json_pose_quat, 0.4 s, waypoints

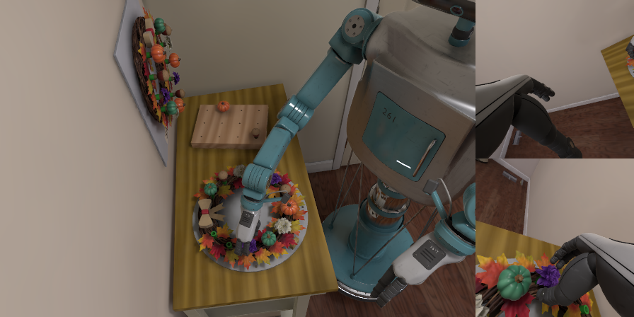R 561 -89 89, 0 0 -100, 88 47 0, 50, tips 15 14 124, 21 79 126, 4 80 126. L 421 250 357, 0 0 -100, -100 0 0, 96, tips 15 12 123, 21 -106 124, 4 -106 125. Base. Camera 743 291 1046, -27 -55 -79, -83 55 -10
{"right": {"position": [0.561, -0.089, 0.089], "rotation": [0.000, -0.513, -0.859, 0.000], "gripper": 0.050, "thumb": [0.015, 0.014, 0.124], "index": [0.021, 0.079, 0.126], "middle": [0.004, 0.080, 0.126]}, "left": {"position": [0.421, 0.250, 0.357], "rotation": [0.000, -0.707, 0.707, 0.000], "gripper": 0.096, "thumb": [0.015, 0.012, 0.123], "index": [0.021, -0.106, 0.124], "middle": [0.004, -0.106, 0.125]}, "base": [0.000, 0.000, 0.000]}

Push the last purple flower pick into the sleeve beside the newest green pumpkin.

{"right": {"position": [0.561, -0.089, 0.078], "rotation": [0.001, -0.513, -0.859, 0.001], "index": [0.021, 0.079, 0.125], "middle": [0.004, 0.079, 0.126]}}
